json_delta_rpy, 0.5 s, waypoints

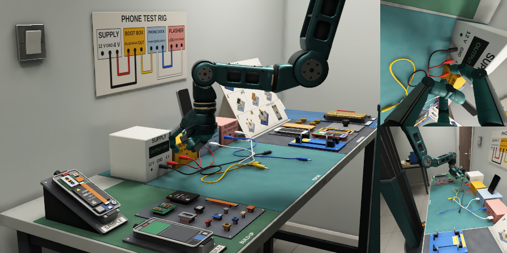R 429 176 83, 59 -20 -78, 74 -26 62, 35, tips 0 30 106, 21 12 152, -21 12 152. Base. Camera -381 1265 454, 57 -79 -22, -81 -59 -1

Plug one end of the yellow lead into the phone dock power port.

{"arm": {"position": {"x": -33.5, "y": -51.4, "z": 0.3}, "rotation": {"roll": 0.7, "pitch": 2.7, "yaw": -41.3}, "thumb": {"thumb_x": 0.0, "thumb_y": -0.3, "thumb_z": -0.9}, "index": {"index_x": 0.2, "index_y": -0.5, "index_z": 0.0}, "middle": {"middle_x": 0.0, "middle_y": 0.3, "middle_z": -0.7}}}
